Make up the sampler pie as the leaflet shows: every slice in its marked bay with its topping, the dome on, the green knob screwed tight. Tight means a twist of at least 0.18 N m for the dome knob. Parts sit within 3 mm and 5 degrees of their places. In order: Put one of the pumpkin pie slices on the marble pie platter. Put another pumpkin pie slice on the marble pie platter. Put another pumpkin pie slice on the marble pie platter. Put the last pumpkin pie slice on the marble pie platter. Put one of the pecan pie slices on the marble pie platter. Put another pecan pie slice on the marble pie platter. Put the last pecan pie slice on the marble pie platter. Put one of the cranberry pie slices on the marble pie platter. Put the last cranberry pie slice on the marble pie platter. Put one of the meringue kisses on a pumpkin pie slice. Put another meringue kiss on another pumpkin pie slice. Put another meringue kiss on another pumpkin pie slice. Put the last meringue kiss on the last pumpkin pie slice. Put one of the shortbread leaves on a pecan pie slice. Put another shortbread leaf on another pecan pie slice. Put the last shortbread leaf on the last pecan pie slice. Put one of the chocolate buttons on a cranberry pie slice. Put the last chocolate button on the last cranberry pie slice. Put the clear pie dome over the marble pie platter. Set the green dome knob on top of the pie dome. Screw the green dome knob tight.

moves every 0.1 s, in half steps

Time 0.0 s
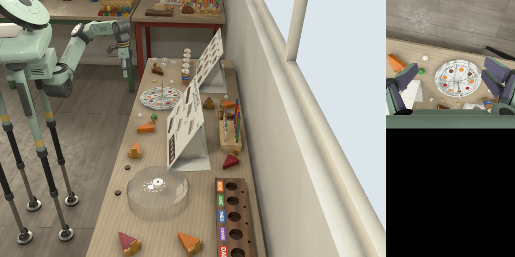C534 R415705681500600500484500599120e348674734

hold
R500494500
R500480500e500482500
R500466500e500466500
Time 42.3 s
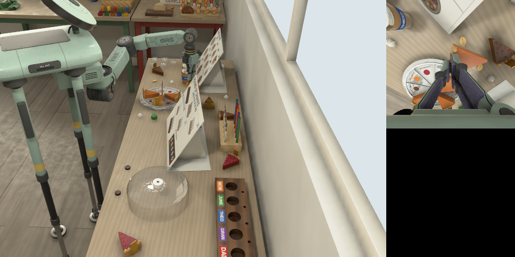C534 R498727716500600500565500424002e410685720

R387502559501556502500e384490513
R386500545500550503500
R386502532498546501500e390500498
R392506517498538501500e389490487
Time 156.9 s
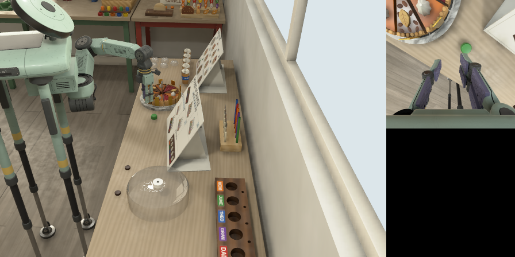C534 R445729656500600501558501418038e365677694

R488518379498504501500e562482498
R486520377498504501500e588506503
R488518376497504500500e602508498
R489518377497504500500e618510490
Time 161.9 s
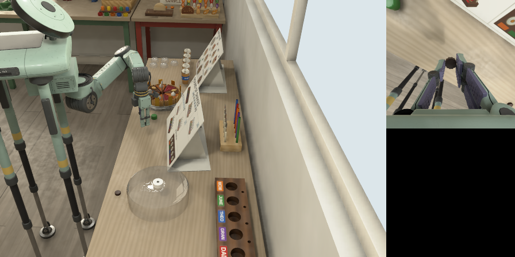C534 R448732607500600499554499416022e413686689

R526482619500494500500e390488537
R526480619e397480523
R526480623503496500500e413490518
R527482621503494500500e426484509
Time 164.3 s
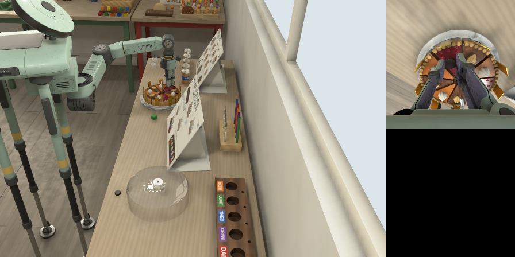C534 R471736714500600500565500424022e383689698

R500522500500506500500
R502520499
R502514499
R500508500500502500508
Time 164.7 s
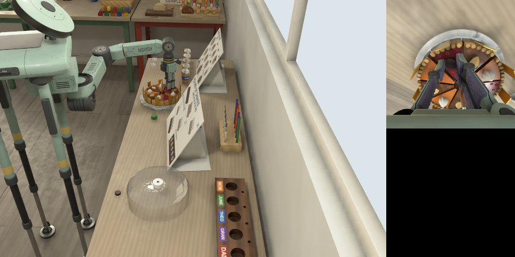C534 R471740714500600500562500422022e382691698

hold
R500500500500500500500
hold
hold
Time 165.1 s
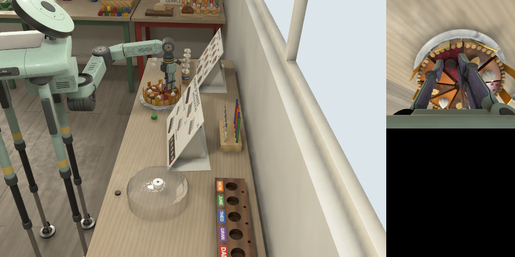C534 R471741714500600500562500421030e382692698

hold
R500480500
R500456500500500500503
R498430494500502500500
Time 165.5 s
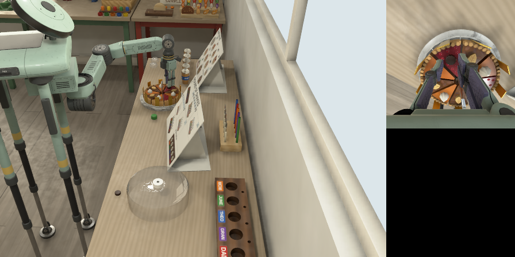C534 R471734714500600500562500421031e383689698

R496414485500504500508
R490420464500506500500
R485436444500506500500
R478460421500508500500
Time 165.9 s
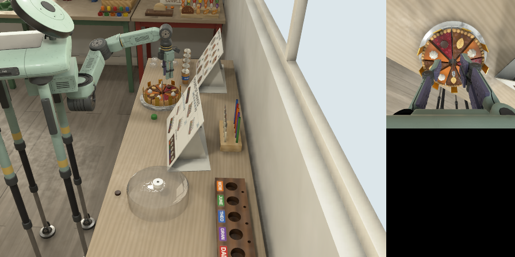C534 R468718705501600501558500418038e381681696

R473480402498510501500e472492499
R470500392498510501500e473500501
R467514384498512501500e476502501
R466518380498512501500e483502501
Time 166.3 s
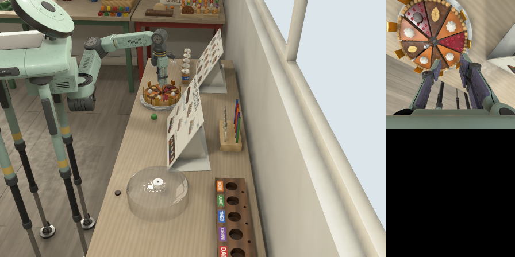C534 R461718681500600501551501414038e375679695

R466518380498514501500
R466520380497514500500
R466520380496516501500
R467518382497516502500
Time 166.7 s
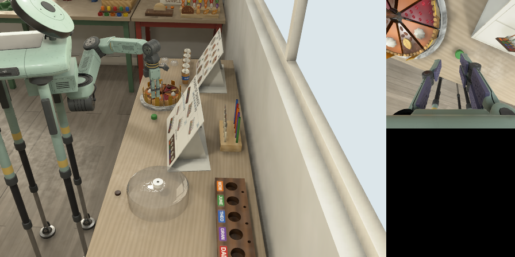C534 R455722657501600501542501409038e374678695

R468518383498516501500
R468520379497516500500
R467520382497516500500
R466520380498518501500
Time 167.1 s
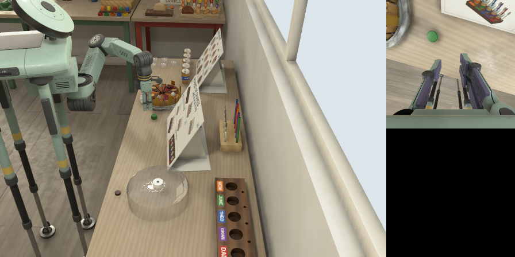C534 R447727628501600501529501404038e383674693

R467518382497518502500e586498484
R469518380496516501500e605510480
R468520379497516500500e621512468
R467518382498516501500e626506451
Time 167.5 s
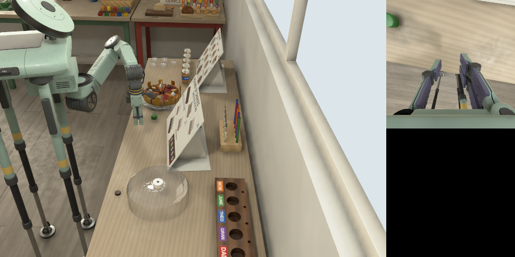C534 R441730605501600501518501402038e405673688

R467518382498518501500e637516435
R468520379497518500500e640518416
R469520378497516500500e634516395
R472518378498516501500e621510382
